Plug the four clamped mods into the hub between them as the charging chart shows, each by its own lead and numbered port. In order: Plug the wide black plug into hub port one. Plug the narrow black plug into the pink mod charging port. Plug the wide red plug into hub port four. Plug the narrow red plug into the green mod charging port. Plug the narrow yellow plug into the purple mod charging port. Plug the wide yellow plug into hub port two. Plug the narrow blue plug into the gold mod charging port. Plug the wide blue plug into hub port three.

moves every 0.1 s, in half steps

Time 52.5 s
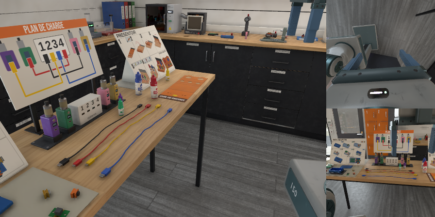C525 R587524409500600500513500599110e622453329

hold
B505500495
B516500481
B532499462
B547498445
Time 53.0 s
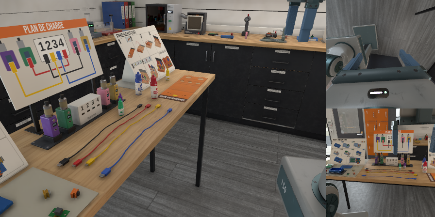C525 R585524412500600501519499598110e616453329

B557497434
R500500502 B560496431
R502500502 B558496433
B550497443
B537498459
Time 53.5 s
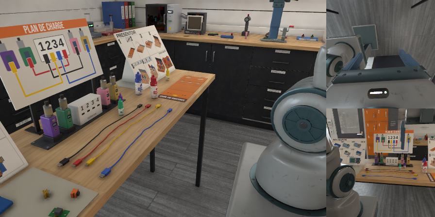C525 R576524424500600500541500591110e588453336

B521499477
R504500497
R502500498
hold
hold
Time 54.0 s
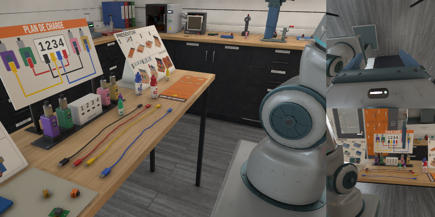C525 R575524425500600500543500590110e583453338

hold
hold
R489506506500500502460 B500500500
R474514512501500504460
R447528523503500506460
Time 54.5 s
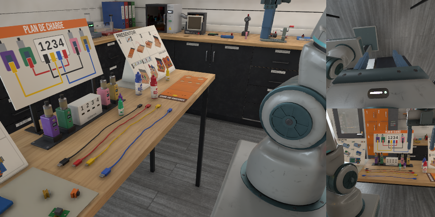C525 R572526427498600501543500590070e582453339

R424540532505500507465
R405548541506500509500
R396552547506500511500
R392556549506500511500
R392556547506500511500
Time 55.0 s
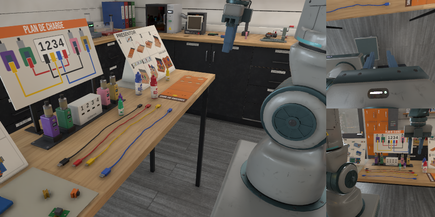C525 R547539437490599505543500590035e570451351

R390554548506500513500
R390554550506500513500
R390554550506500511500
R390554550506500511500
R392552549506500511500
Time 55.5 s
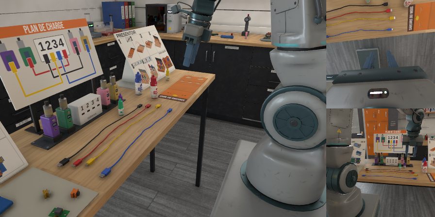C525 R519553450481598509543500590035e548454367

R392552549506500511500
R390552550506500511500
R388552550506500511500
R390552550506500511500
R391552552506500511500
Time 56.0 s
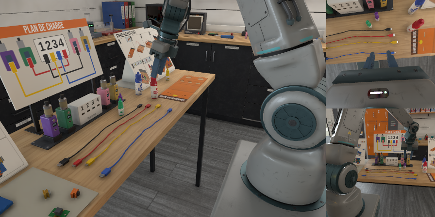C525 R492566462472595513543501590035e530463381

R391550552506500509500
R390550550506500509500e435558547
R392546549506500509500
R396542547
R412534542503500504500
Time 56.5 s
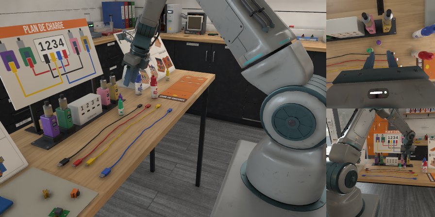C525 R465578474467593515543500590035e514478394

R428530532
R457524521
R479520509
R495512505
hold
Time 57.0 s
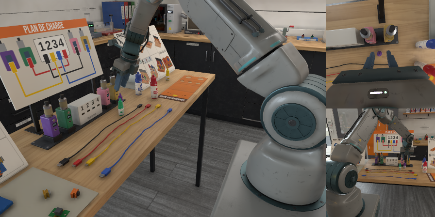C525 R457584478466593516543500590035e508486398

hold
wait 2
R495512497
R491526493
R489544494
R493550497
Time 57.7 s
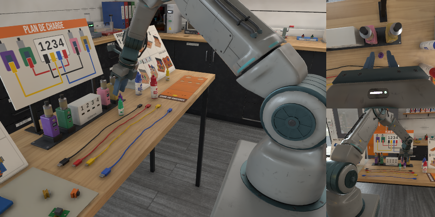C525 R455590477466593516543500590035e507488399

R498544500
R500530500
R500514500
hold
hold
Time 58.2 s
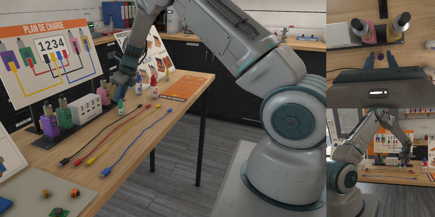C525 R455595477466593516543500590035e506491402

R500500500500500500495
hold
R500500500500500500495
hold
R500498500500500500495
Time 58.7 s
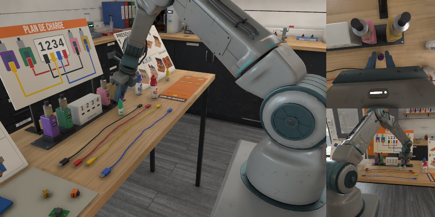C525 R455595477466593516543500590020e506491402

hold
R500500500500500500495
hold
R500500500500500500495
hold
R500500500500500500495
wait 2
R500490502e495498493
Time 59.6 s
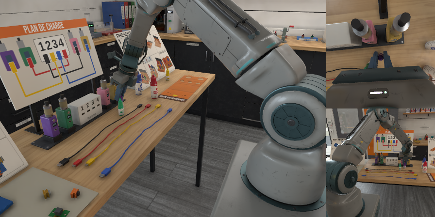C525 R455595477466593516544500590016e506491402

R499482504
R496488511
R496504515
R498514512
R499512504
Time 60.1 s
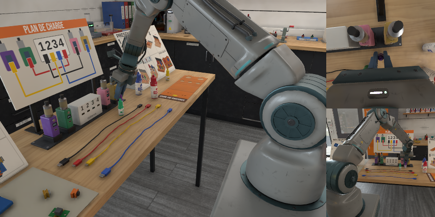C525 R455595480466593516543500590016e505493402

R500508500
hold
hold
R500502500500500500519
hold
hold
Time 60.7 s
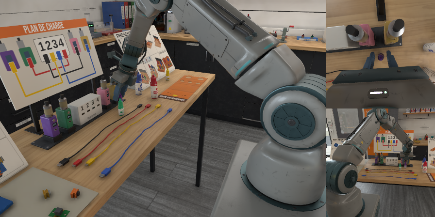C525 R455596480466593516544500590035e505494403

hold
R500490500
R502476498
R502458498
R504446497
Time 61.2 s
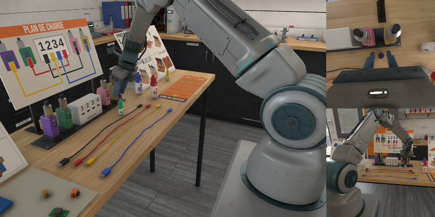C525 R455590479466593516544500590035e505491401

R505448493
R506460485
R505476467500498500500
R508488446
R510498438
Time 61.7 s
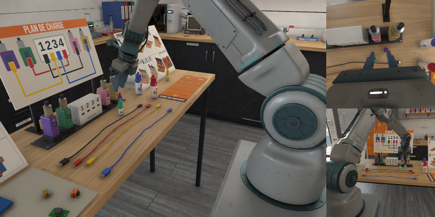C525 R457582471466593516543500590035e508483395

R509502444
R506508461
R503512481
R501512492
hold
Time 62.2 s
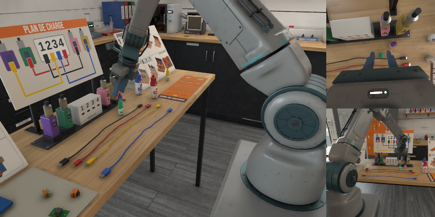C525 R458584464466593516543500590035e510479391

R500502500
hold
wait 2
R502512498
R502524498
R502540498
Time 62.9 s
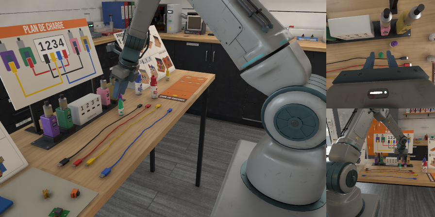C525 R458587464466593516543500590035e509480392

R502546500e486522514
R502540500e488520512
R500528500
R500512502
R500504500
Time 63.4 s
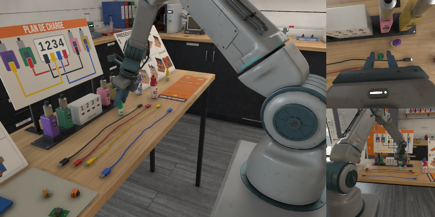C525 R458595464466593516543500590035e507484394

hold
R500500498500500500495
hold
R500500500500500500495
hold
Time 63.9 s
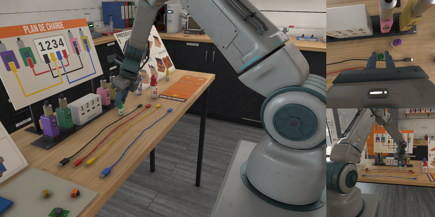C525 R458595464466593516543500590025e507484394

R500500500500500500495
hold
R500500500500500500495
hold
R500500500500500500495
hold
R500500500500500500495
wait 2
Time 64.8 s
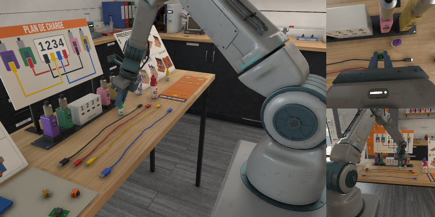C525 R458595464466593516543500590016e507484394

R498490500
R492482501
R476482504
R464492506
R460504506
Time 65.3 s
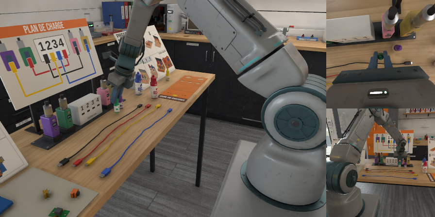C525 R453593465466593516543500590016e506485393

R468512505
R482514503
R492514501
hold
hold
hold
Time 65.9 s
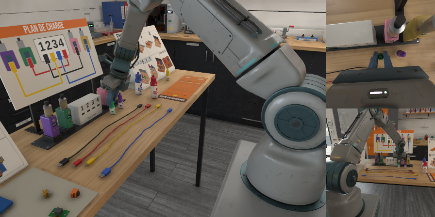C525 R449595465466593516543500590016e503488394

R502502500500500500519
hold
hold
hold
R500490500
R502474500
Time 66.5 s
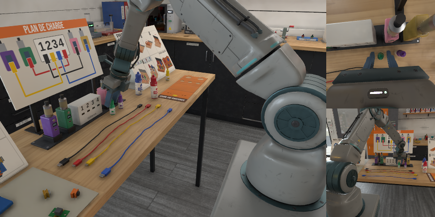C525 R449595465466593516543500590035e503488394

R502458500
R504446497
R502450489500496500500
R501462480500490500500
R493482459500478500493
